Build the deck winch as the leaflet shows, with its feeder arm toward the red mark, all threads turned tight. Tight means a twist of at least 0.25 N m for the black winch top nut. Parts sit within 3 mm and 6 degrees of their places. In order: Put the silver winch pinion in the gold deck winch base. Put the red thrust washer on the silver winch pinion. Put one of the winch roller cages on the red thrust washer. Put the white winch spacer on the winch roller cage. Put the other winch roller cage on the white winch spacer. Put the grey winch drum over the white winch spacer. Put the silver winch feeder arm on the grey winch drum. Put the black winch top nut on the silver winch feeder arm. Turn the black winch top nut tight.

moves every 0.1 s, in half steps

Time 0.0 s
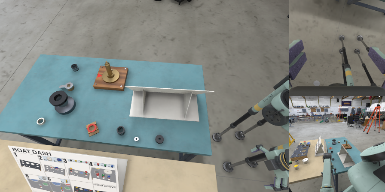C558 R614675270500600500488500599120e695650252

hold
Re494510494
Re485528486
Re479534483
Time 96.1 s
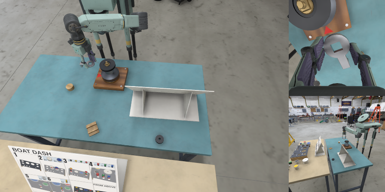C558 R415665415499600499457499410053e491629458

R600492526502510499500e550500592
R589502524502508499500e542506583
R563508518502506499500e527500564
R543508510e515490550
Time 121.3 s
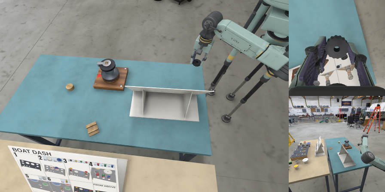C558 R574665413500600500586500450042e646622361

B440461543
B442463541
B445464540
B449467537
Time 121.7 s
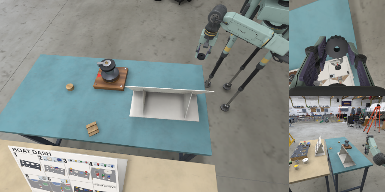C558 R583665426500600500592500461042e661622383

B453469534
B457473530
B465478525
B471482521
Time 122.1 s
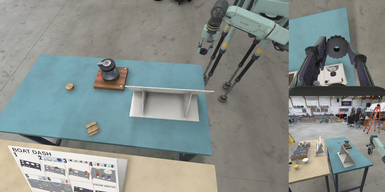C558 R588665436500600499595500469042e669622401

B478486516
B485491510
hold
B499498502
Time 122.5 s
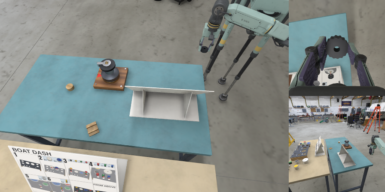C558 R590665440500600499596499472042e672622407

B501497501
B501493502
B501489502
B502486503
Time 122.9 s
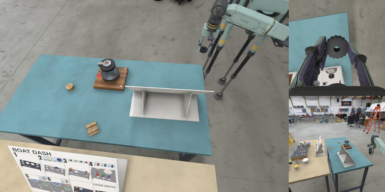C558 R588665439500600500596500473042e670622407

B502483503
B503480504
B503477505
B504474506
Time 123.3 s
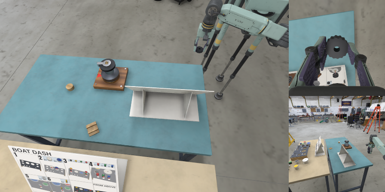C558 R581665439500600500597500474042e664622408

B504471506
B505469507
B505467507
B506464508
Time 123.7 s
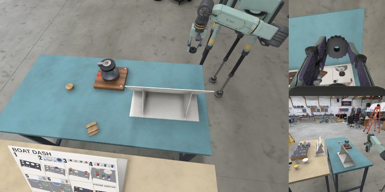C558 R570665439500600500597500476042e653622410

B506462508
B506460509
B507459509
B507458509
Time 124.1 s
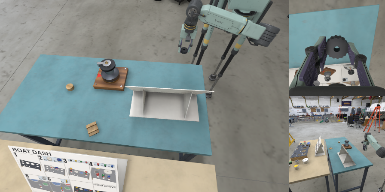C558 R556665438500600500598500478042e640622411

B507456509
B507455510
B507454510
B507454510
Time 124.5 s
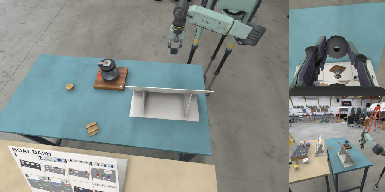C558 R540665437500600500598500481042e625622412

B508454510
B508453510
B507453510
B507454510
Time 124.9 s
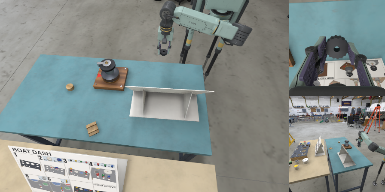C558 R524665435500600500599500484042e609622413

B507454510
B508454510
B507456509
B507458509
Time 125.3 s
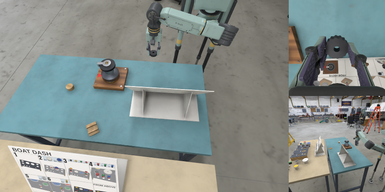C558 R507665433501600500599499487042e594622413

B506459509
B506461509
B506463508
B506465507
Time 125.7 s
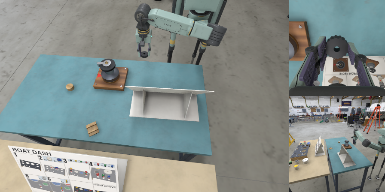C558 R494665431501600500599499489042e580622413

B505468507
B504470507
B504473506
B504475505
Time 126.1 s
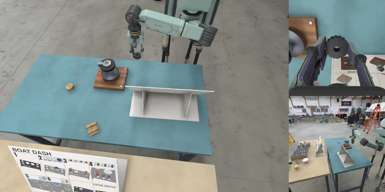C558 R483665429500600500600499491042e570622413

B504478504
B503481504
B502484504
B502487503
